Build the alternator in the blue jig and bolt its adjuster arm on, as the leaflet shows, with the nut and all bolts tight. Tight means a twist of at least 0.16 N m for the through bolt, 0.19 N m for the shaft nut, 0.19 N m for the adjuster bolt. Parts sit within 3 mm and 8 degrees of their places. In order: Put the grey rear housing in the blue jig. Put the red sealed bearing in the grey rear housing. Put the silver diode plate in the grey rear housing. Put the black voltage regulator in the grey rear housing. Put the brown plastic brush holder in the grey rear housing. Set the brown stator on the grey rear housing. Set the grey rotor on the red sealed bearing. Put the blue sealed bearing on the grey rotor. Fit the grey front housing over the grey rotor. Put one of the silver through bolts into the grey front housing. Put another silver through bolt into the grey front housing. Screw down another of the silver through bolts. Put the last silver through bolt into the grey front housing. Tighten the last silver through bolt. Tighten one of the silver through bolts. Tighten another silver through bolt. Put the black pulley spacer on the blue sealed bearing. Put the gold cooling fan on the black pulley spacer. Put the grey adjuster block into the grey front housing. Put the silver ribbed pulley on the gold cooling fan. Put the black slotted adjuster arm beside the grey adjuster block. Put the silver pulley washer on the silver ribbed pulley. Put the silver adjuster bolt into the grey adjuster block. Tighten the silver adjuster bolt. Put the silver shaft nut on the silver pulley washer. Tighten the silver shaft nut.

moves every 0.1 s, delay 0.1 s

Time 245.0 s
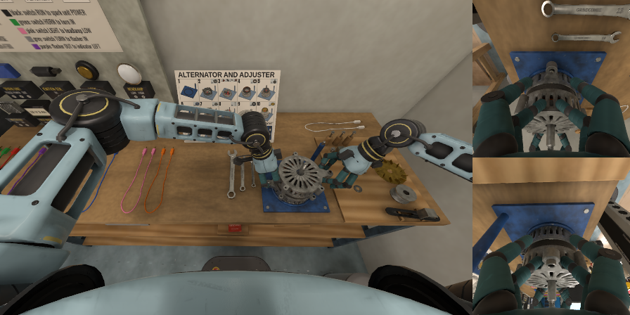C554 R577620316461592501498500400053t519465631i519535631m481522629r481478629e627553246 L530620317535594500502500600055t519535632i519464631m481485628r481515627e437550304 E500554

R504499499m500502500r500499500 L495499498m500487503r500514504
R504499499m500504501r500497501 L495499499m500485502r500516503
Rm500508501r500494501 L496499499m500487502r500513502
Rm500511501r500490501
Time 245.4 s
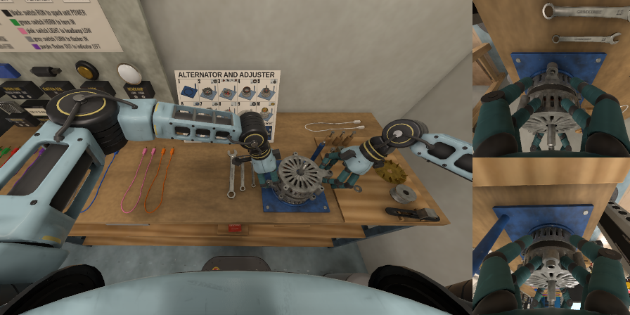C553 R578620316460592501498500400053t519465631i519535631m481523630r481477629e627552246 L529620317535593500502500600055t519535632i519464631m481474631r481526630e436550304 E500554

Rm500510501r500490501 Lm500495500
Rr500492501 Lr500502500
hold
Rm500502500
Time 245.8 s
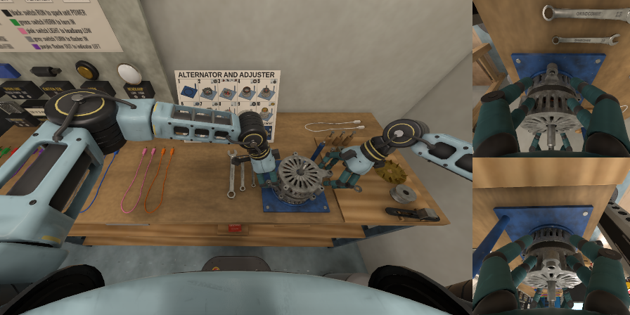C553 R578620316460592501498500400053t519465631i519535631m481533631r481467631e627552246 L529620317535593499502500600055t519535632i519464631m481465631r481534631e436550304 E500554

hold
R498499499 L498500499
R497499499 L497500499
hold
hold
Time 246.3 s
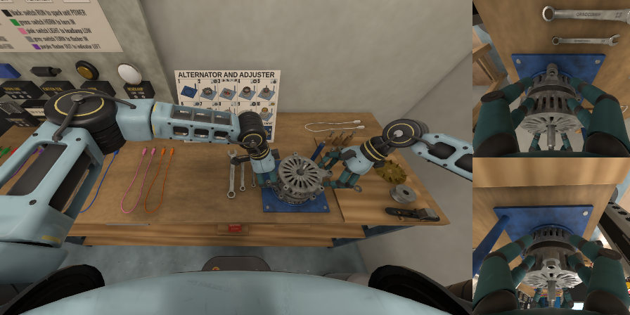C553 R578620316460592501498500400053t519465631i519535631m481535631r481465631e627552246 L529620317535594499502500600055t519535632i519464631m481465631r481535631e436550304 E500554

R498499499
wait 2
R499498499t500501500i500499500m500499500r500501500 L498498499
R500495499t500512500i500488500m500488500r500512500 L496495499
R502490499 L492490499
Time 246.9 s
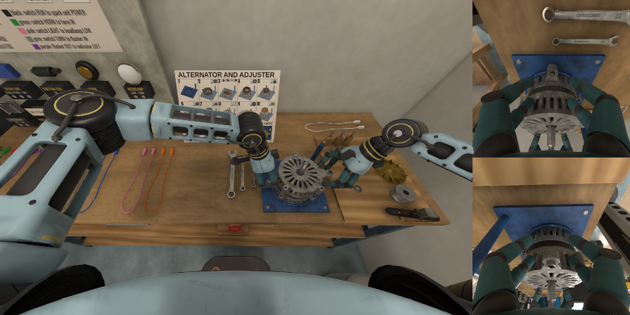C553 R578620316460592501498500400053t519465631i519535631m481535631r481465631e627552246 L528620317535594499502500600055t519535632i519464631m481465631r481535631e435550304 E500554

R504481499501499499500t500512500i500488500m500488500r500512500 L485483499
R506472499501499498500t500504499i500495499m500495499r500505499 L476477499501500501500
R508464499500496492500t500514495i500479493m500480493r500521493 L462476497500500503500
R511459499500493486500t500504499i500494499m500495499r500506499 L448479496500500505500e459481489
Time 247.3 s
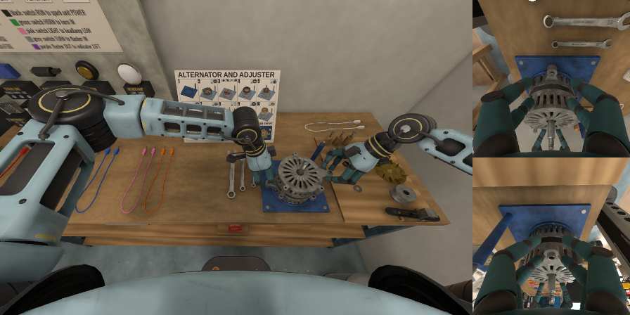C554 R579615316461592502498501400029t519478631i519523631m481523631r481477631e627552245 L524615317535594500502499600055t519535632i519464631m481465631r481535631e431548303 E500554

R512458500501489477500t500514496i500480493m500480493r500521492e497495515 L433484495500500507500
R513459501502487471500t500496503i500505503m500505503r500496503 L422487495500500509500
R510466501502488473500t500505499i500492498m500492498r500508498 L415489494499500511500
R508475500502491479500t500493503i500510504m500510504r500489504 L411490494499500512500
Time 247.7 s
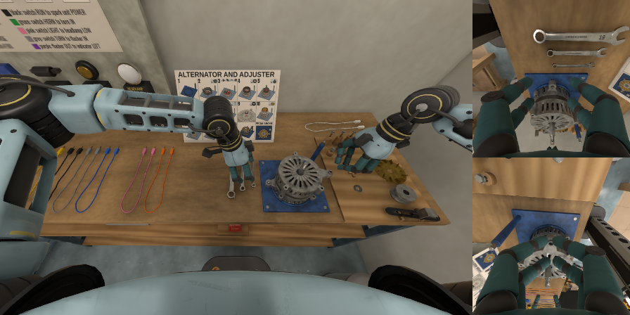C553 R584602316481598500509501400004t519488628i519508627m481509627r481493627e627550247 L505609317529596501502499600055t519535632i519464631m481465631r481535631e415541299 E500554

R504486499501495487500 L410491493499499512500
L411491493499499512500
L411491493499500512500
R500499499 L411491493499500512500
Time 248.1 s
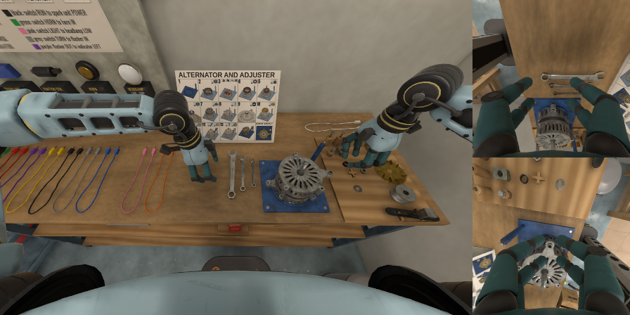C553 R587596317499600500516501401018t519482631i519516630m481517630r481484630e626549251 L476606315518598501501499600055t519535632i519464631m481465631r481535631e396539286 E500554

L414492493499500512500
L421492494499500511500
L438494495499500510500
L456496496
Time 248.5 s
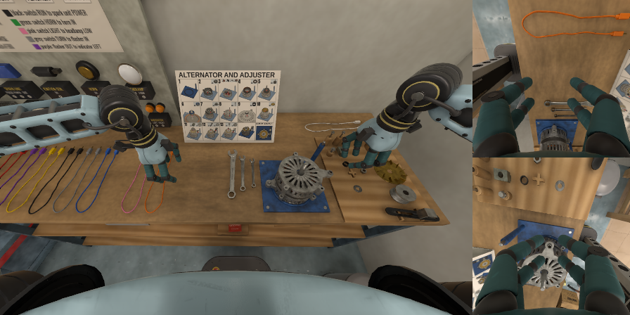C553 R587596317500600500517500401020t519482631i519518631m481518631r481482631e626549252 L448604314507600501501499600055t519535632i519464631m481465631r481535631e382542269 E500554

L475498497
L488499498500500503500
L495499499
hold
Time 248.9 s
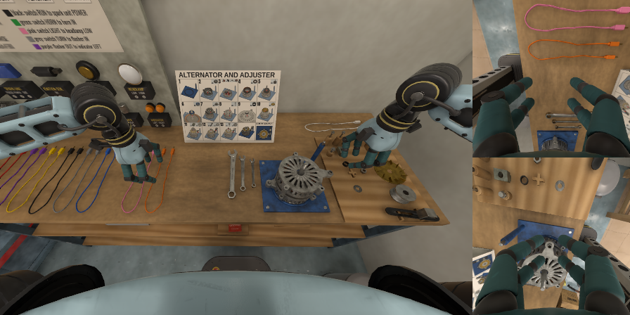C553 R587596317500600500517500401020t519482631i519518631m481518631r481482631e626549252 L437603313501600500501500600055t519535632i519464631m481465631r481535631e379543262 E500554

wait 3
L500500499
R500500499
hold
hold
B500497500
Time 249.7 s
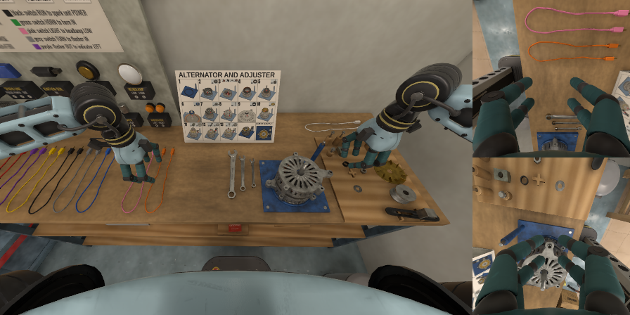C553 R587596317500600500517500401020t519482631i519518631m481518631r481482631e626549252 L436603313500600501501499600055t519535632i519464631m481465631r481535631e379543262 E500554

B500488500
B500476500
R505501499 B499464501
B499454501
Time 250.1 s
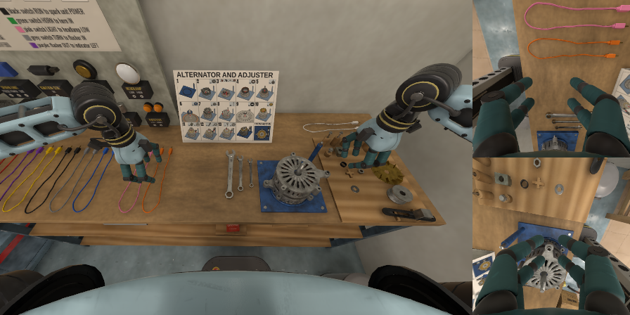C553 R588596317501600500517500401020t519482631i519518631m481518631r481482631e629549252 L437603313501600501501499600055t519535632i519464631m481465631r481535631e381543263 E500554

B499447501
B500443500
B500443500
B499446501
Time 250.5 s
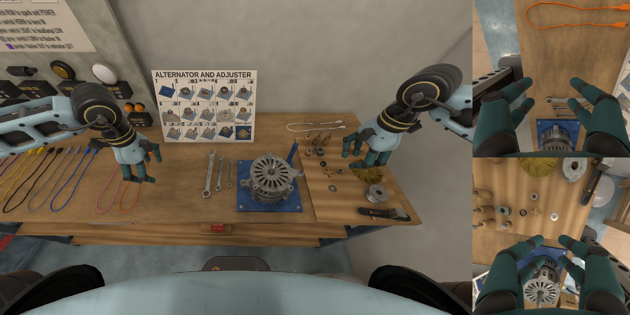C553 R587596317500600500517500401020t519482631i519518631m481518631r481482631e629549252 L436603313500600501501499600055t519535632i519464631m481465631r481535631e381543263 E500554

B499452501
B500460501
B500471500
B499484500
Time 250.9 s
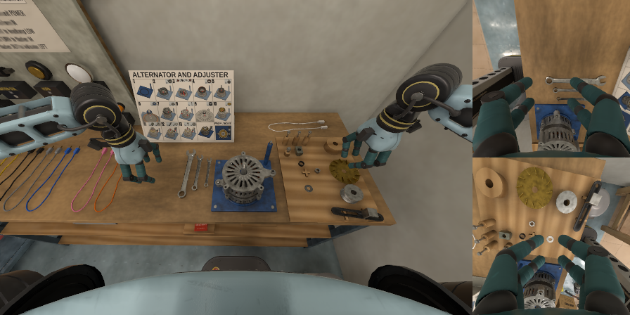C553 R587596317500600500517500401020t519482631i519518631m481518631r481482631e625549252 L436602313500600501501499600055t519535632i519464631m481465631r481535631e377543263 E500554

hold
hold
hold
hold
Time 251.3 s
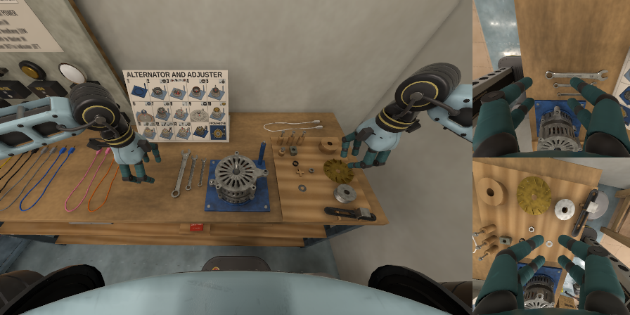C553 R586596317500600500517500401020t519482631i519518631m481518631r481482631e626549252 L436603313500600501501499600055t519535632i519464631m481465631r481535631e378543262 E500554

hold
hold
hold
hold
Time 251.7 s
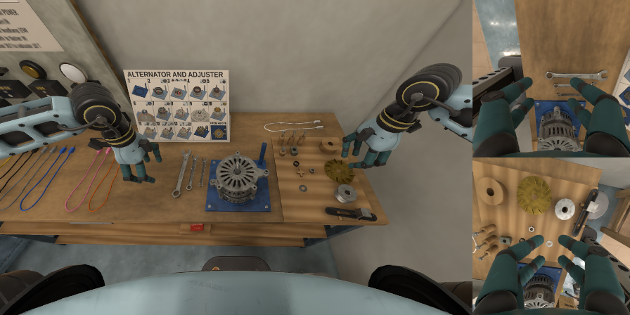C553 R587596317500600500517500401020t519482631i519518631m481518631r481482631e626549252 L436603313500600501501499600055t519535632i519464631m481465631r481535631e378543262 E500554

R498500502500495500500
R498502507500488501500
R498504515499475501500
R496506523499463502500
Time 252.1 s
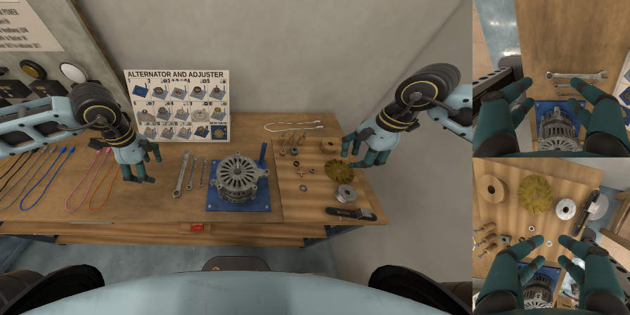C553 R587596318500600500522500402020t519482631i519518631m481518631r481482631e626550253 L437603313500600501501499600055t519535632i519464631m481465631r481535631e379543263 E500554

R495508530499452502500
R494509535499446503500
R493510537498442502500
R493510537498440502500
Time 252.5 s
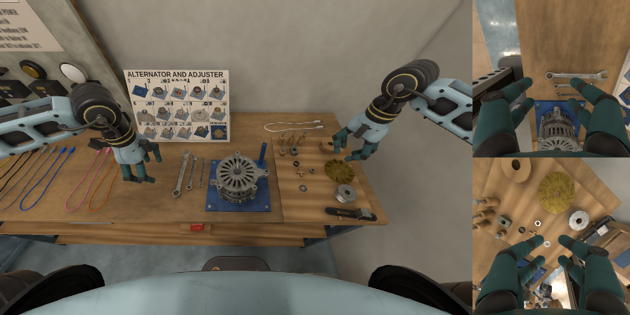C553 R585599327498600497564499424020t519482631i519518631m481518631r481482631e623551261 L436603313500600501501499600055t519535632i519464631m481465631r481535631e379543262 E500554

R492510537498440501500e477503539
R492510537497440501500e474500539
R492510538497439500500
R493510538497439499500
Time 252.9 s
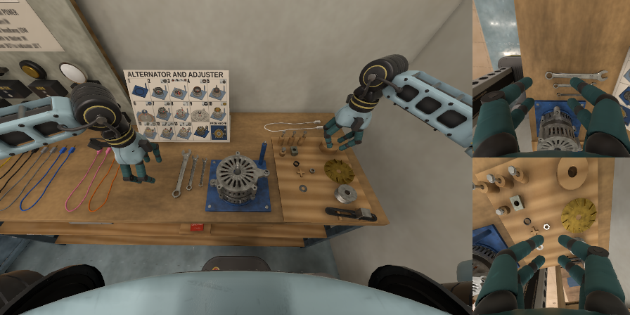C553 R583603339499600492598500481020t519482631i519518631m481518631r481482631e616552274 L436603313500600501501499600055t519535632i519464631m481465631r481535631e379543262 E500554

R493510538498439499500
R493510538498440498500
R492510537498440498500
R492510537498440497500
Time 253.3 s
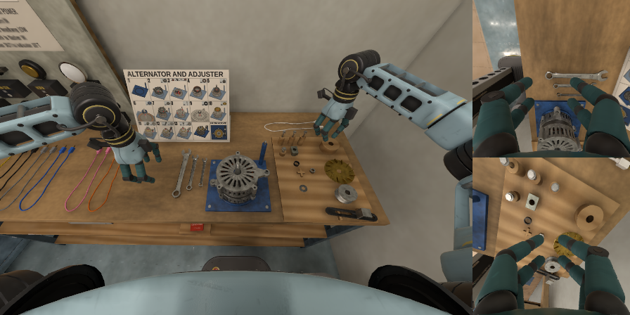C554 R581606352506599489588500548020t519482631i519518631m481519631r481482631e605552286 L436602313500600501501499600055t519535632i519464631m481465631r481535631e379543262 E500554

R492509536499440497500
R493509534500443497500
R495509529500451497500
R496510523501462497500
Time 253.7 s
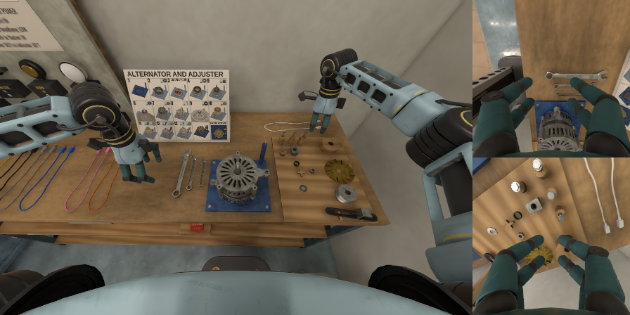C554 R579609364514599493539501592020t519482631i519518631m481519631r481482631e594553294 L437602313500600501501499600055t519535632i519464631m481465631r481535631e379543262 E500554

R498511514501475498500
R499511507
hold
hold
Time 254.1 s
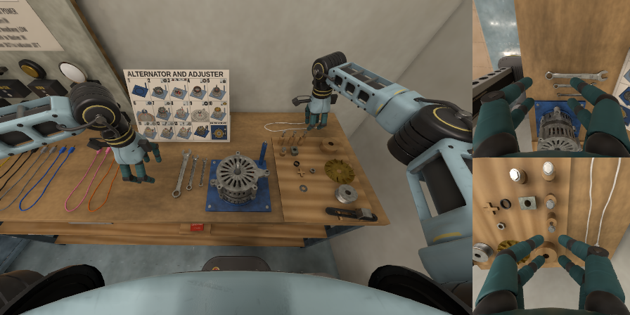C554 R578613371518598499505500600020t519482631i519518631m481519631r481482631e588554297 L437602313500600501501499600055t519535632i519464631m481465631r481535631e379543262 E500554

hold
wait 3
R501500498
hold
R501499498
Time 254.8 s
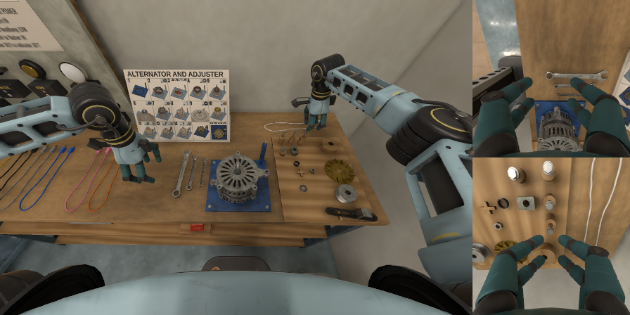C554 R578614371518598500504500600020t519482631i519518631m481519631r481482631e588554297 L437602313500600501501499600055t519535632i519464631m481465631r481535631e379543262 E500554

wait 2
R501502498500499500500
R501506498
R502511498500498500500
R502513499500498500500
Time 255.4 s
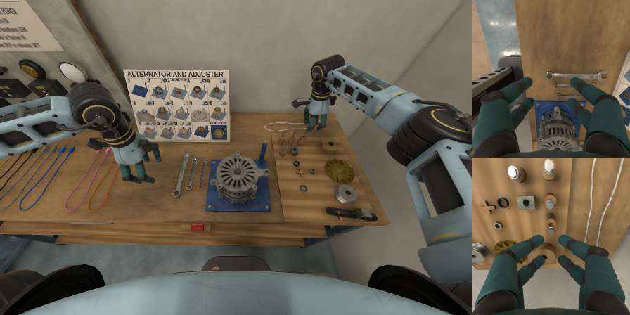C554 R578615371518598500503500600020t519482631i519518631m481519631r481482631e588554297 L437602313500600501501499600055t519535632i519464631m481465631r481535631e379543262 E500554

R502515499
R501515499
R501515498
R501514498
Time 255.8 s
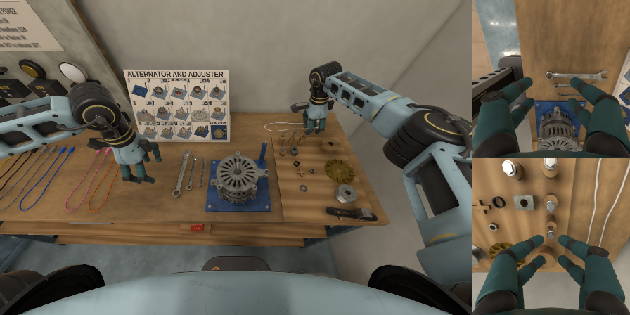C554 R579620371518598500501500600020t519482631i519518631m481519631r481482631e588557297 L437602313500600501501499600055t519535632i519464631m481465631r481535631e379543262 E500554

R501512498
R501509498
R500505499
hold
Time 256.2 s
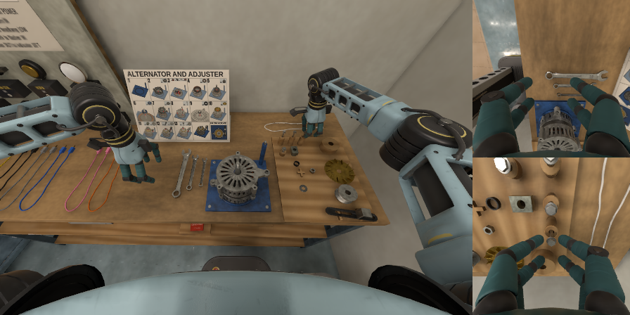C554 R579624371518598500501500600020t519482631i519518631m481519631r481482631e587558297 L437602313500600501501499600055t519535632i519464631m481465631r481535631e379543262 E500554

hold
hold
Rt500506499i500496500m500496500r500504500
Rt500506499
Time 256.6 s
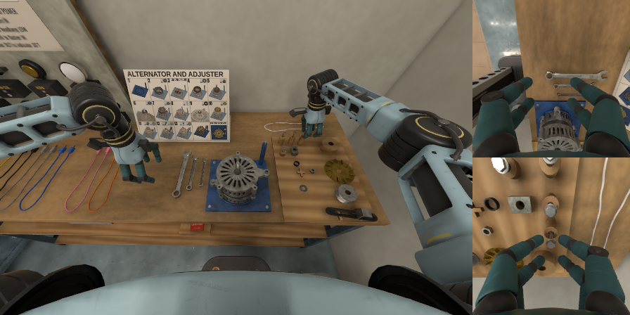C554 R579625371518598500501500600020t519482631i519518631m481519631r481482631e587559297 L437602313500600501501499600055t519535632i519464631m481465631r481535631e379543262 E500554

Rt500505500i500496500m500496500
Rt500504500i500496500m500496500r500504500
Rt500504500i500496500m500496500r500504500
Rt500505500i500496500m500496500r500504500
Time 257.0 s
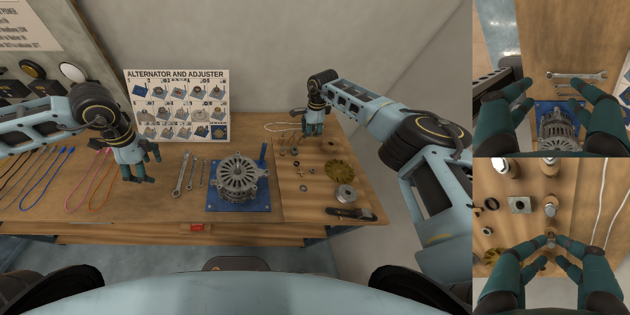C554 R579625371518598500501500600009t519488631i519513631m481514631r481486631e587559297 L437602313500600501501499600055t519535632i519464631m481465631r481535631e379543262 E500554

Rt500504500i500495500m500496500r500504500
Rt500505500i500495500m500496500r500504500
Rt500499500i500501500m500496500r500504500
Rm500496500r500504500
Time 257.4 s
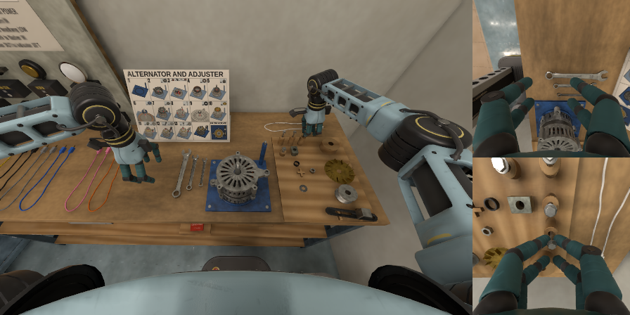C554 R579625371518598500501500600003t519492632i519511632m481509631r481491631e587559297 L437602313500600501501499600055t519535632i519464631m481465631r481535631e379543262 E500554

Rm500496500r500504500
Rt500504499i500495498m500498499r500502499
Rt500507498i500490497m500494497r500506497
Ri500489496m500493496
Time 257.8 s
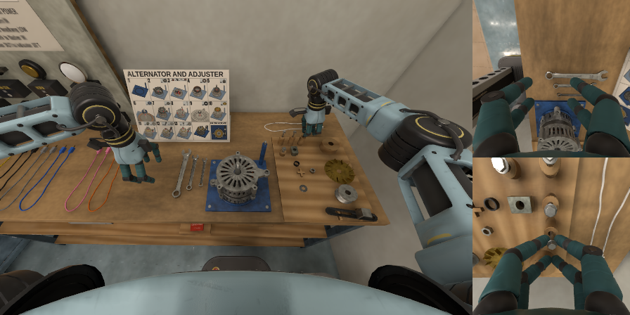C554 R579625371518598500501500600004t519491631i519511631m481507631r481493631e587559297 L437602313500600501501499600055t519535632i519464631m481465631r481535631e379543262 E500554

Ri500492497m500495497
Ri500492497
hold
R500498498
R500496498
R501491498
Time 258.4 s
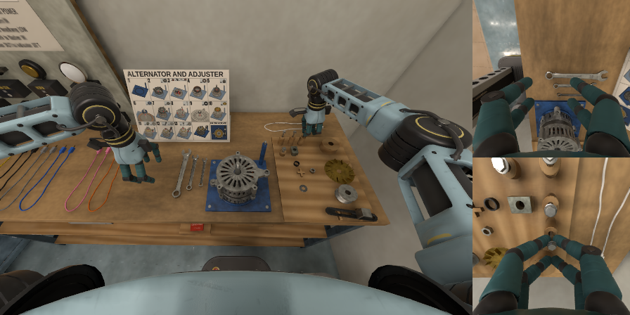C554 R579625371518598500501500600001t519492631i519510631m481507630r481494630e587559297 L437602313500600501501499600055t519535632i519464631m481465631r481535631e379543262 E500554

R501486499
R500481499
R500478498
R500476498
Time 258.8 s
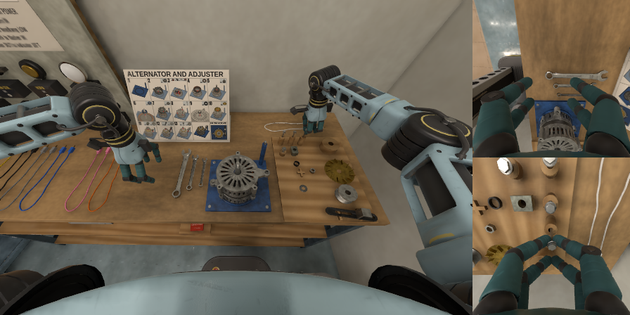C554 R579621371518598500501500600001t519492631i519510631m481507630r481494630e588557297 L436602313500600501501499600055t519535632i519464631m481465631r481535631e379543262 E500554

R501475498
R500477498
R500479498
R500478498
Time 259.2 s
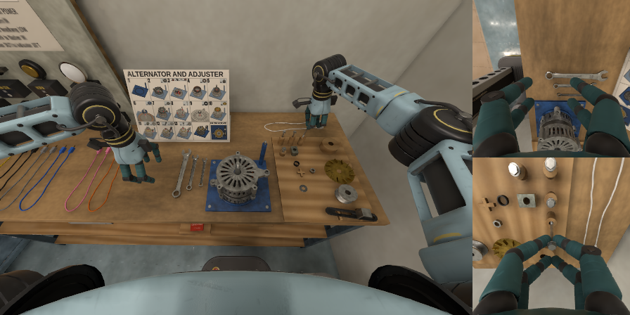C554 R579613371518598500501500600001t519492631i519510631m481507630r481494630e589554297 L437602313500600501501499600055t519535632i519464631m481465631r481535631e379543262 E500554

R500474499
R500464499
R500451499
R500440498
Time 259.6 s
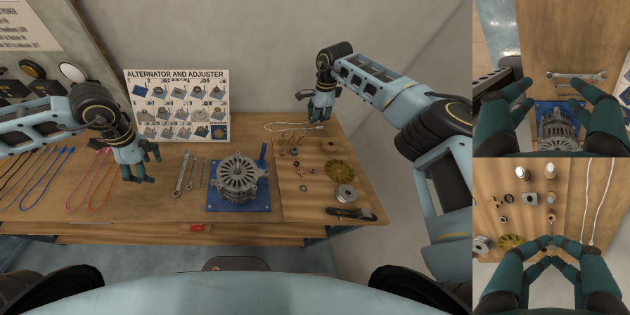C554 R579605371518598500501500600001t519493631i519510631m481507630r481494630e589550296 L436602313500600501501499600055t519535632i519464631m481465631r481535631e379543262 E500554

R500435498
R497439495500499500500t500506498i500492497m500494498
R490448491500497500500
R480463483500494500500
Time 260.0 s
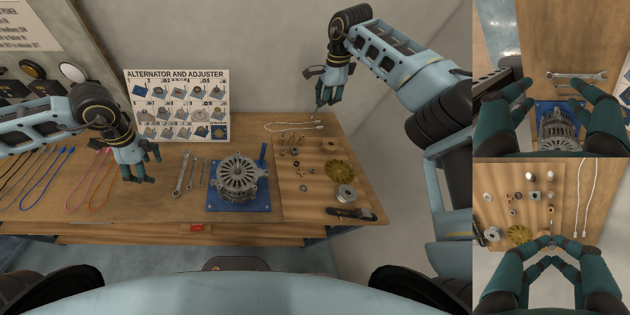C554 R579585371517598500501500600001t519493631i519510631m481507630r481494630e588542297 L437602313500600501501499600055t519535632i519464631m481465631r481535631e379543262 E500554

R468478474500490500500i500491497
R459489467499487500500e514493491
R452495462499485500500e512492492
R448499459499484500500e508492494
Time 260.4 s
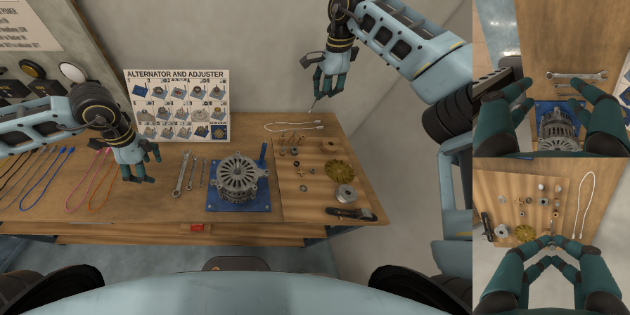C554 R570575364517598503491499600000t519493631i519510631m481506630r481494630e591538294 L437602313500600500501500600055t519535632i519464631m481465631r481535631e379543262 E500554

R446501457499484500500e503493497
R445501457499483500500e498491499
R445501457499483501500e494491501
R445501458499483501500
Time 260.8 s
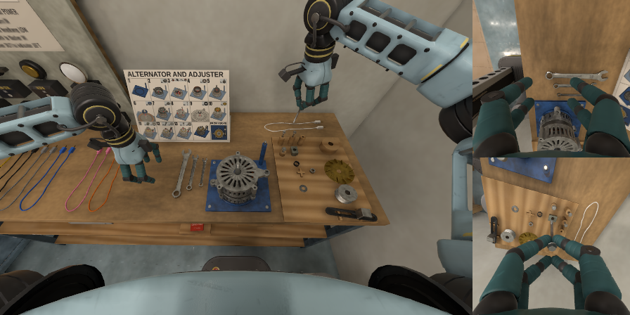C554 R552575352518598506473499596000t519493631i519509631m481506630r481494630e593535293 L437603313500600500501500600055t519535632i519464631m481465631r481535631e379543262 E500554

R445501457498483501500
R445501457498483501500
R446501458499483501500
R446501458499484501500
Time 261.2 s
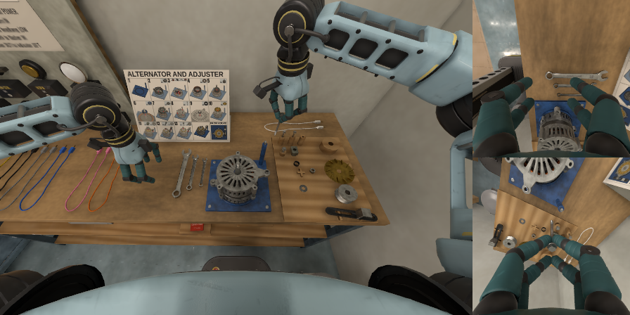C553 R534575338516598509455500589000t519494631i519509631m481506630r481494630e590532294 L437602313500600500501500600055t519535632i519464631m481465631r481535631e379543262 E500554

R446501458499484501500t500504498i500493497m500493497r500507497
R445500458499483501500
R445500457499483501500
R446501458499483501500
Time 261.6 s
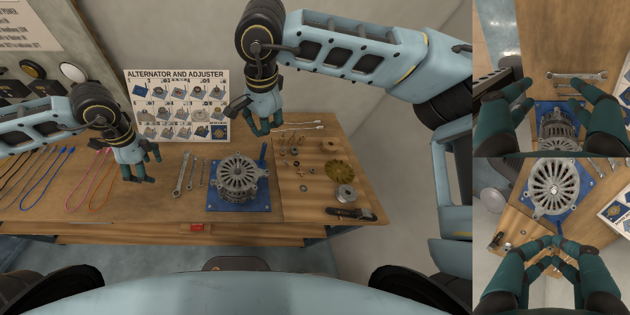C553 R516575325515598511439500579000t519495630i519507631m481506630r481494630e581531298 L437602313500600500501500600055t519535632i519464631m481465631r481535631e379543262 E500554

R447501459499484501500
R453505463499485501500e461495504
R462511470500488501500e468499503
R474521478500492501500
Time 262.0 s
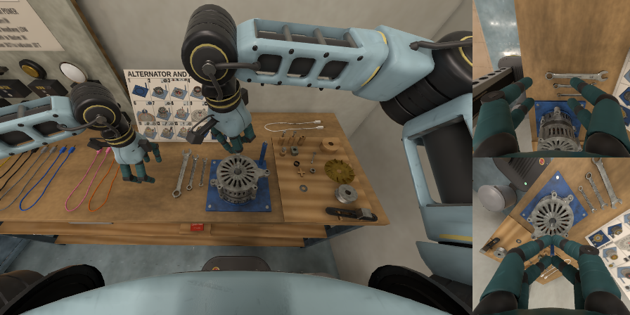C553 R497576312512598513424500566000t519495630i519507631m481506630r481494630e565529300 L437603313500600501501499600055t519535632i519464631m481465631r481535631e379543262 E500554

R486532487500495501500
R495539494
R499541497
R501537498
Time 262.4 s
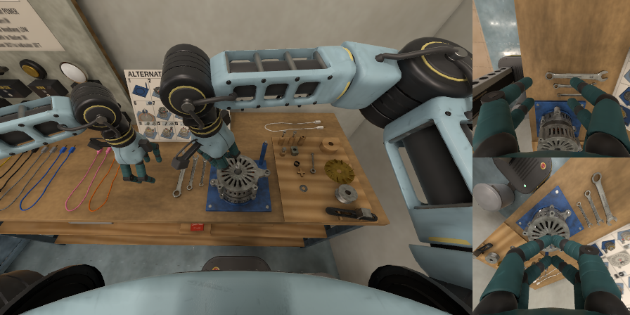C553 R492585308511598514421500561000t519495630i519507631m481506630r481494630e562533301 L437603313500600501501499600055t519535632i519464631m481465631r481535631e379543263 E500554

R501528498
R501517498
R501508498
R501503499
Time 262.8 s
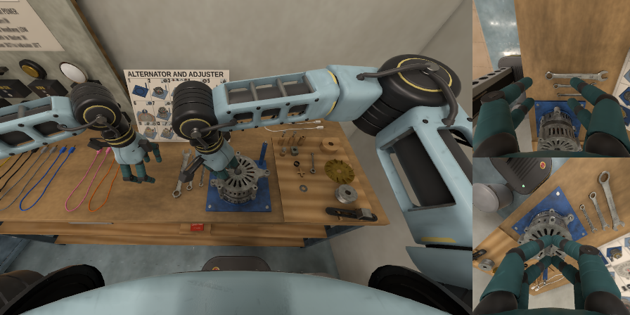C553 R491595308511598514421500561000t519495630i519507631m481506630r481494630e562537302 L437603313500600501501499600055t519535632i519464631m481465631r481535631e379543262 E500554

hold
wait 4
Rt500501500i500496499m500496499r500503499
Rt500487504i500512504m500512504r500488504
Rt500467506i500532506m500534506r500470507
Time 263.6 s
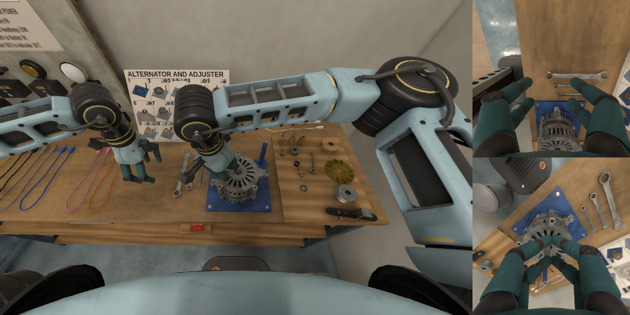C553 R491596308511598514421500561000t519495630i519507631m481506630r481494630e562538302 L437603313500600501501499600055t519535632i519464631m481465631r481535631e379543262 E500554

Rt500449502i500546504m500554502r500454504
Rt500453498i500544500m500549498r500450498
Ri500535494m500534494
Rt500485496r500478495
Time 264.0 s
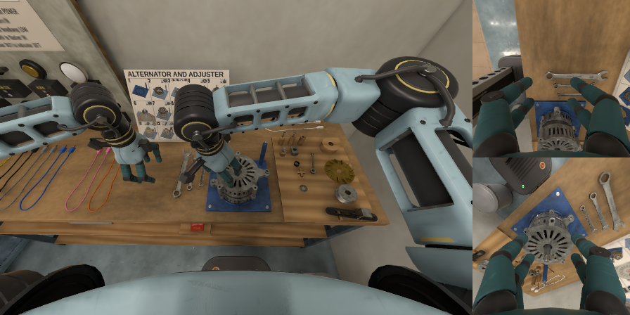C553 R491596308511598514421500561080t519449635i519545637m481549636r481456636e562538302 L437603313500600501501499600055t519535632i519464631m481465631r481535631e379543262 E500554

hold
Ri500505498m500503499
R505500501500503500500t500511499i500489499m500488500r500510499
R512500504499509500500i500488500
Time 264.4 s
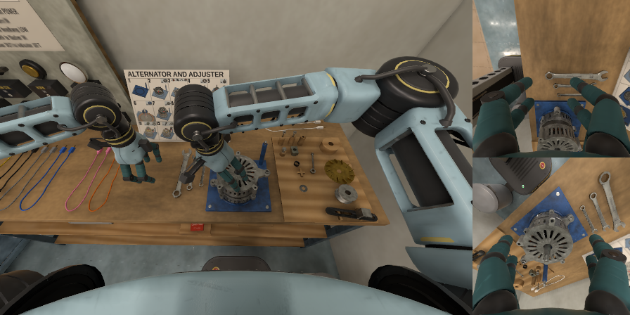C553 R491596308511598514421500561112t519434631i519565631m481565631r481435632e562538302 L437603313500600501501499600055t519535632i519464631m481465631r481535631e379543262 E500554

R525500510499520501500t500511499i500488500m500488500
R542500518499534502500t500511500i500489500m500489500r500510499
R557500525499546503500t500512497i500488497m500489498r500511500
R569501530498555503500t500512492i500488493m500489494r500511497
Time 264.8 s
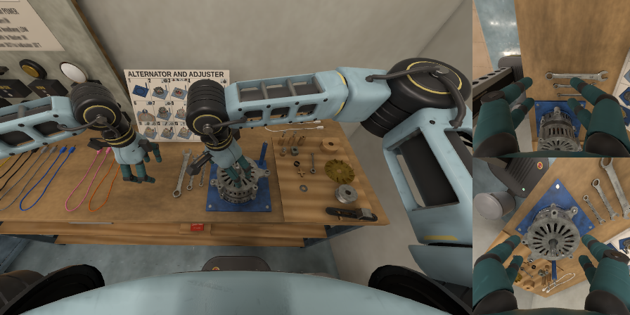C553 R498596311512599511434500575088t519448631i519552631m481552631r481446631e568538302 L437603313500600501501499600055t519535632i519464631m481465631r481535631e379543262 E500554

R575501532498560503500t500514485i500487486m500488487r500512490
R577501533499563503500t500515484i500484483m500484483r500514485
R577501533500564504500t500513487i500487486m500486485r500515484e556504474
R578501533501564503500t500510491i500490490m500489489r500513487e552503471
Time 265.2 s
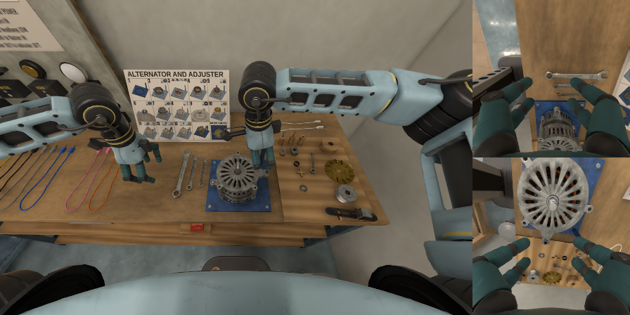C554 R521596321511599501493500600053t519466618i519536620m481537621r481461624e587540297 L437603313500600501501499600055t519535632i519464631m481465631r481535631e379543262 E500554

R578501533502564503500t500508495i500491493m500491492r500509490e546503470
R578501533503564503500t500509498i500492496m500492496r500508494
R578501533503564502500i500491498m500491498r500508497
R578501533504563502500t500505500i500494500m500495500r500509499
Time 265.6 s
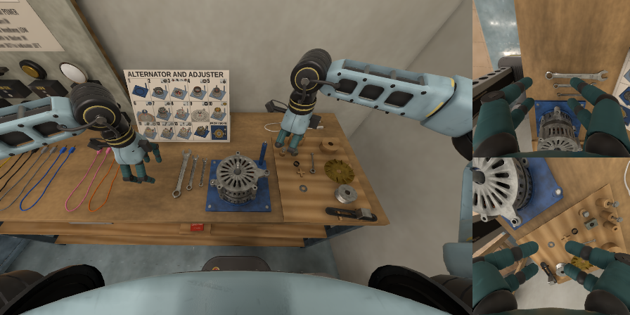C553 R546597332505600496562500579029t519478609i519524610m481524610r481474611e603541287 L437603313500600501501499600055t519535632i519464631m481465631r481535631e379543262 E500554

R576501532504561501500t500503500i500495500m500495500r500506500
R572502530504558500500t500501499i500499499m500499499r500501499
R561508525504550500500t500503499i500496498m500496498r500503498
R545516518503537499500t500501500i500499500m500498500r500502500
